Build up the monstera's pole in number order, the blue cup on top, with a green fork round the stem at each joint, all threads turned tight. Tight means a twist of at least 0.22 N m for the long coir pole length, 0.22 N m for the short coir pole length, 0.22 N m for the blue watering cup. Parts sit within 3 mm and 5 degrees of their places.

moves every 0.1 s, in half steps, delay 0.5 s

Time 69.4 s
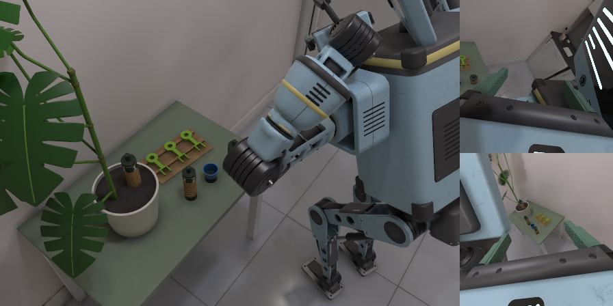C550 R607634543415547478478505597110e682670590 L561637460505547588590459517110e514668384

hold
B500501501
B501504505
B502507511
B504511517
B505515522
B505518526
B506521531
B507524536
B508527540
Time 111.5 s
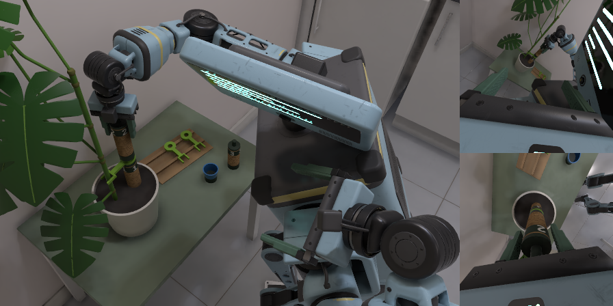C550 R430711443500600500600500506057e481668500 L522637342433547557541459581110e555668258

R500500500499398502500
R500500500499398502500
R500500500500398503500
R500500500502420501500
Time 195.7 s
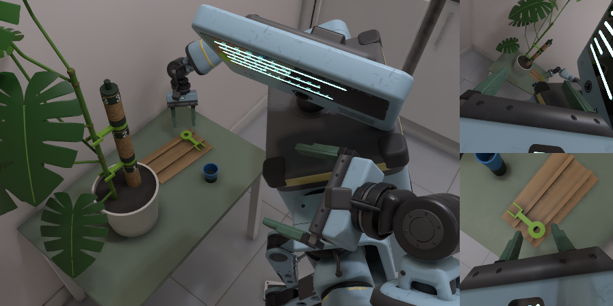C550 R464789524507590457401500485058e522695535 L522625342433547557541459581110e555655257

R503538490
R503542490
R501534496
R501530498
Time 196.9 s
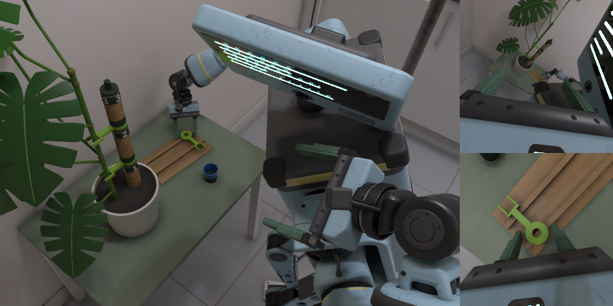C550 R465801522507591458401500483058e519703530 L522625342433547557541459581110e555655257

hold
R500500500500498500495
hold
R500500500500500500500
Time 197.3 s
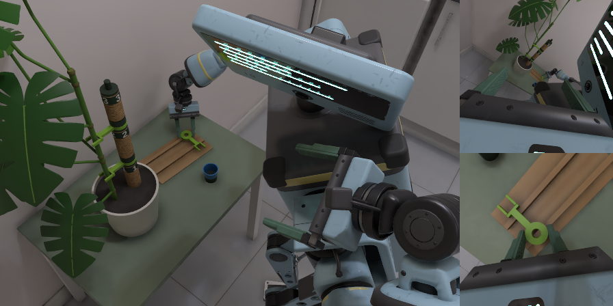C550 R465801522507591458401500483043e519703529 L522625342433547557541459581110e555655257

hold
R500496500
R501478498
R500452497500502500500
R498426489500506500500
R499412477498510499500e531436539
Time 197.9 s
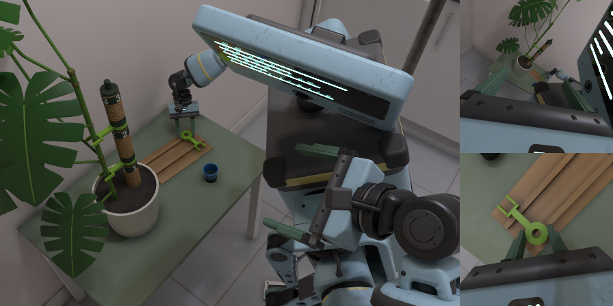C550 R465801522507591458401500483043e519703529 L522625342433547557541459581110e555655257

R497406463498516499500
R496408453498520499500
R497412449500522500500
R497412446500524500500
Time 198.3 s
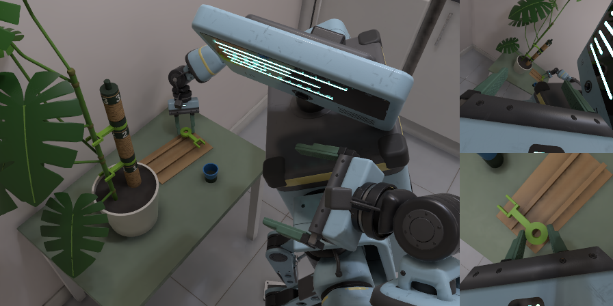C550 R464792521506591458401500485043e523696535 L522625342433547557541459581110e555655257

R495412445498524499500
R495412445498524499500
R495414445498526499500
R495412445498526499500
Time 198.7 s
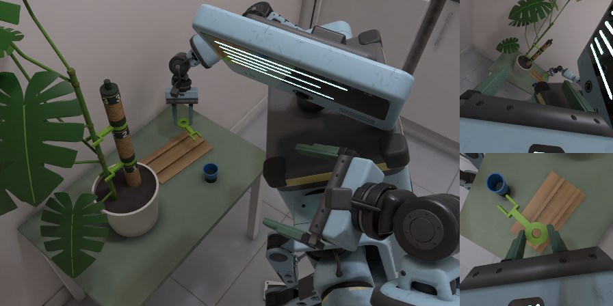C550 R463772512500591458400500500043e531684542 L522625342433547557541459581110e555655257

R496412448498526499500
R496412448498526499500e505472503
R496414448498526499500
R496414448500526500500
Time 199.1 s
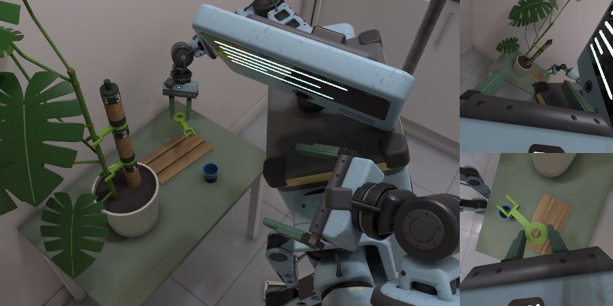C550 R462752500492591459402500519043e536677545 L522625342433547557541459581110e555655257

R495414445500526500500
R494412447500526497500
R496414448500524497500
R496414448500526500500e466464486
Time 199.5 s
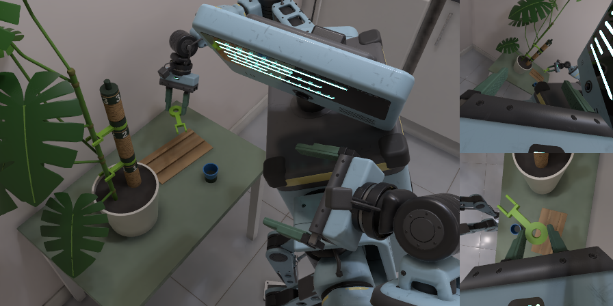C550 R461733488484591461407500538043e537671546 L522625342433547557541459581110e555655257

R493414448500526500500
R491414447498526499500
R488416447498528499500
R484414450500528500500
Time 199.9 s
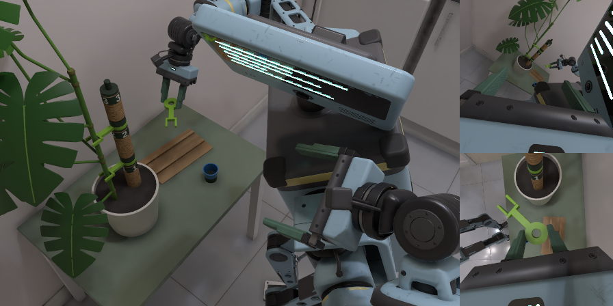C550 R459714477477591465416500555043e532667544 L522625342433547557541459581110e555655257

R482412450500528500500
R476414451500530500500e448442453
R469418454500532500500e451438448
R464418454500534500500e453438442
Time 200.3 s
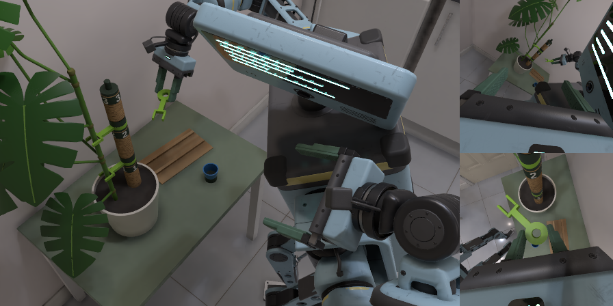C550 R457695465470591470429500571043e523658539 L522625342433547557541459582110e555655257

R457426460499534502500e459444441
R456438466499530502500
R467458477500522500500
R480474486500514500500
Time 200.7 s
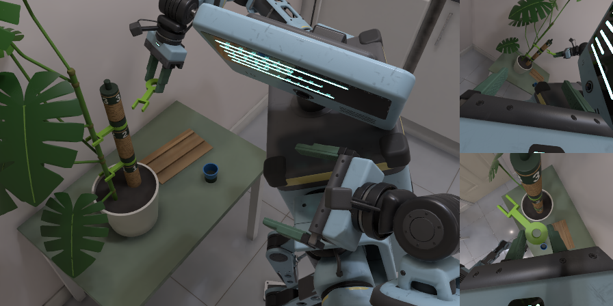C550 R452676455465591478447500585043e511646529 L522626342433547557541459581110e555655257

R489488495
R494494498499502502500
R497498500500502500500
hold
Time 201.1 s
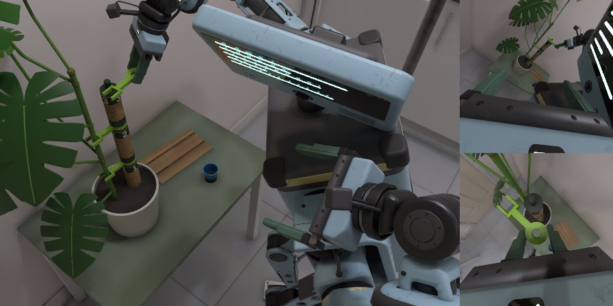C550 R443662447460591486467500595043e503636517 L522625342433547557541459581110e555655257

hold
R485500507
R469500512
R464502513
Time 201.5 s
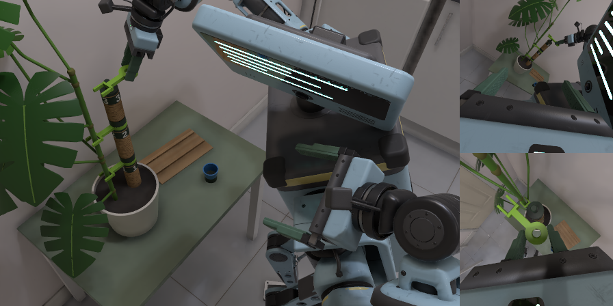C550 R441660446460591488471500596043e502635516 L522625342433547557541459581110e555655257

R466502510
R472500497
R477500484
R479500475
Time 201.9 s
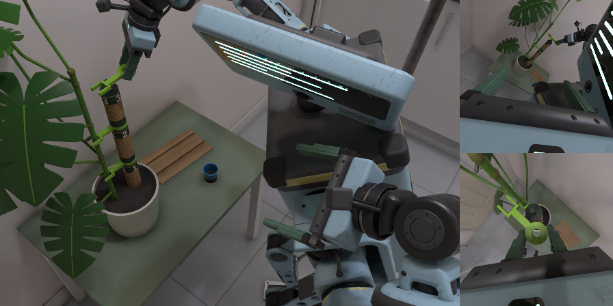C550 R438660448460591488471500596043e501635515 L522625342433547557541459581110e555655257

R480502476
R486502482
R491504489
R496510495499500502500
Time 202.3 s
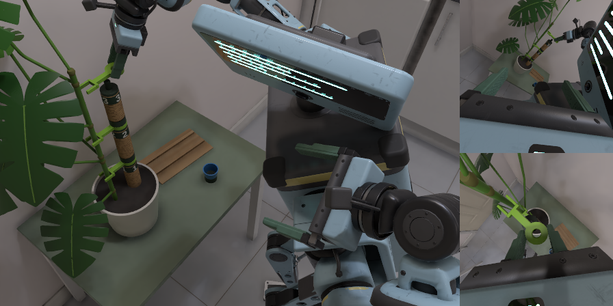C550 R432661447460591488471500596043e499636512 L522625342433547557541459581110e555655257

R498516499
R500520500
R500524500
R500524500
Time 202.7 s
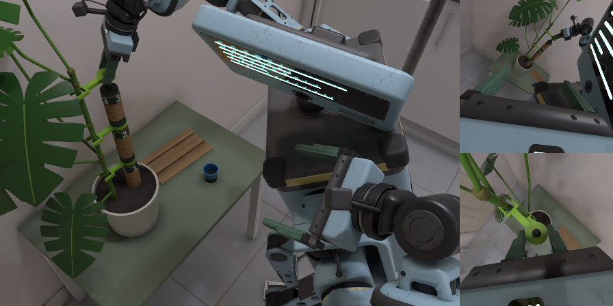C550 R428661443460591488471500596043e496636508 L522625342433547557541459581110e555655257

R500522500
R500514500
R499508502
hold
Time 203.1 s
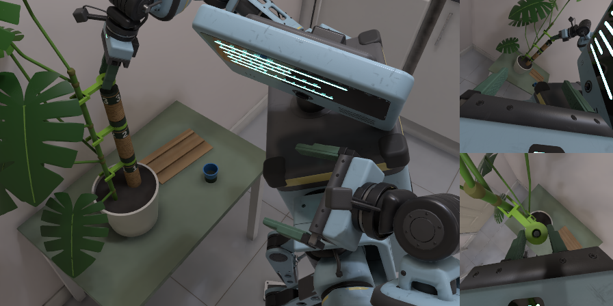C550 R428665443459591488471500596043e496638509 L522625342433547557541459581110e555655257

hold
hold
hold
R498500499500500500517
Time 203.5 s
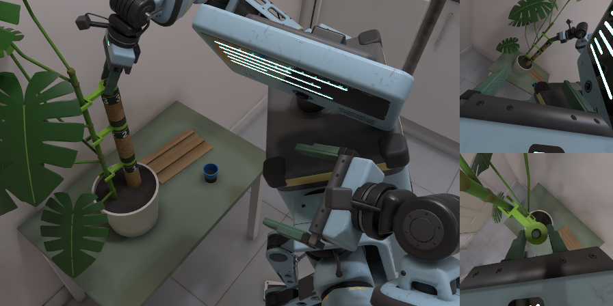C550 R428669443459591488471500596043e495639510 L522625342433547557541459581110e555655257

hold
hold
R500500500
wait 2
R520492507
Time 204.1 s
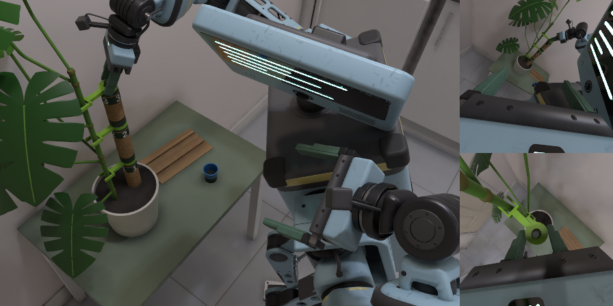C550 R428669443459591488471500596059e495639510 L522625342433547557541459581110e555655257

R544486514e524486525
R564500524502500497500
R574524528502500494500
R561558529501500491500
R546582525503500490500
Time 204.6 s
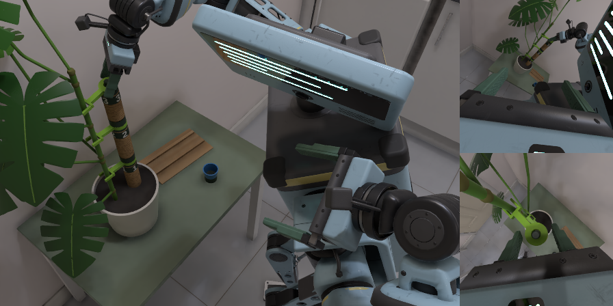C550 R430668444460591488471500596060e496639511 L522625342433547557541459581110e555655257

R537596524504500488500
R535594523504500488518e513536526
R535594523504500488500e514532525
R537594521504500488500
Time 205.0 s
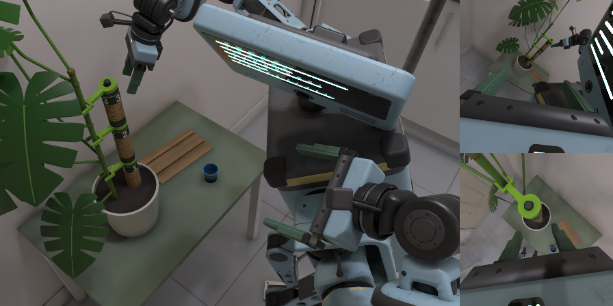C550 R444673449462592489471500596060e503641520 L522625342433547557541459581110e555655257

R537594521503500490500
R535594523503500490500
R537594524504500488500
R537592521504500491500e513536516
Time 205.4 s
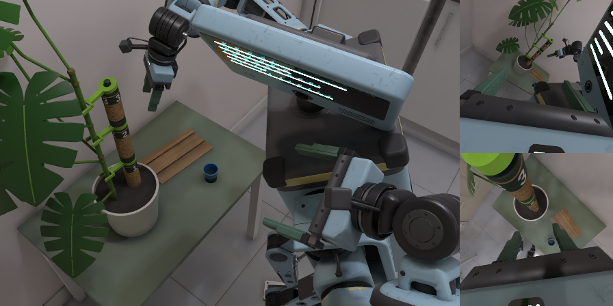C550 R452694454471595491471500596078e506649526 L522625342433547558541459581110e555655257

R537594521504498491500e512534514
R535592523504498488500e512536514
R535592523504500488500e510538510
R535594523503500490500e510536507
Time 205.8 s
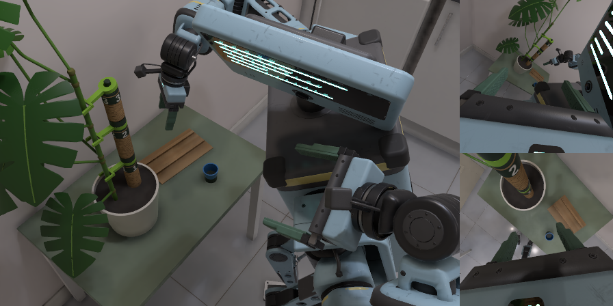C550 R460715459479598493471500596078e509658531 L522625342433547557541459581110e555655257

R535594523503500490500
R535592523504500491500
R537592521504500491500
R535592523503500492500
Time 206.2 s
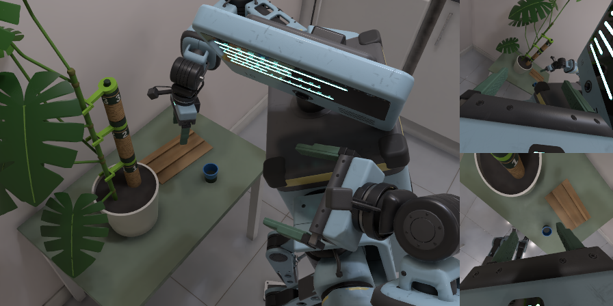C550 R468735464487599496470500595078e511666533 L522625342433547557541459581110e555655257

R537592524503500492500
R537590524502500494500e507534497
R537586521501500496500
R532578520500500497500
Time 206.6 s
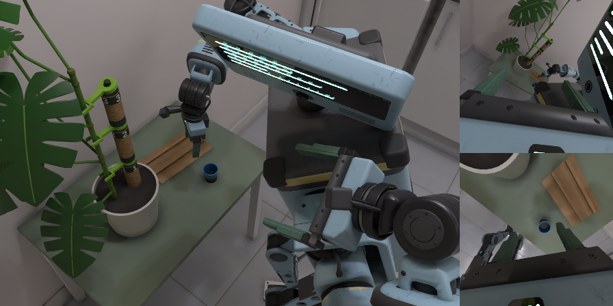C550 R477756469495600499470500595078e513675534 L522625342433547557541459581110e555655257

R524556517
R515532510
R507516505
R503508502
